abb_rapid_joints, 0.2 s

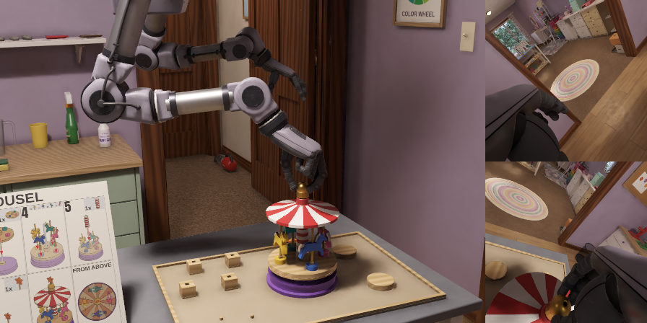R joints -28 -2 124 -9 -59 12, 317 -285 233, 0 0 -100, 98 -20 0, 21, tips 15 28 124, 22 65 125, 5 62 125, -12 43 55, -28 40 51. L joints -29 31 131 12 -59 25, 359 351 311, 7 0 -100, -100 -2 -7, 96, tips 15 12 123, 26 -105 124, 5 -106 125, -16 -106 122, -40 -102 103. Torso joints 736. Base. Camera 139 -1402 612, 4 96 -28, 100 -5 -2
T_ROB_R: MoveAbsJ [-28.3,-1.8,123.8,-8.8,-59.2,11.9], vmax, fine, tool0;
T_ROB_R: g_MoveTo 20.9;
T_ROB_R: Set_thumb [14.9,27.5,123.9];
T_ROB_R: Set_index [22.1,64.9,125.0];
T_ROB_R: Set_middle [5.0,61.9,124.9];
T_ROB_R: Set_ring [-11.8,43.4,55.5];
T_ROB_R: Set_little [-27.8,40.5,50.9];
T_ROB_L: MoveAbsJ [-28.5,31.2,131.2,11.6,-59.4,24.5], vmax, fine, tool0;
T_ROB_L: g_MoveTo 96.0;
T_ROB_L: Set_thumb [15.0,12.0,123.1];
T_ROB_L: Set_index [25.9,-105.4,124.4];
T_ROB_L: Set_middle [5.0,-106.2,125.3];
T_ROB_L: Set_ring [-16.1,-106.3,121.7];
T_ROB_L: Set_little [-39.7,-102.0,103.2];
Set_torso [736.0];
Set_base [0.0,0.0,0.0];

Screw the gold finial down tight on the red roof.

T_ROB_R: MoveAbsJ [-28.4,-1.2,123.6,-7.1,-58.6,10.7], vmax, fine, tool0;
T_ROB_R: g_MoveTo 21.8;
T_ROB_R: Set_thumb [14.9,26.5,123.9];
T_ROB_R: Set_index [22.1,65.8,125.0];
T_ROB_R: Set_middle [5.0,62.9,124.9];
T_ROB_R: Set_ring [-11.6,43.5,55.5];
T_ROB_R: Set_little [-27.6,40.6,50.9];
T_ROB_L: MoveAbsJ [-28.6,31.5,131.2,11.6,-59.3,24.7], vmax, fine, tool0;
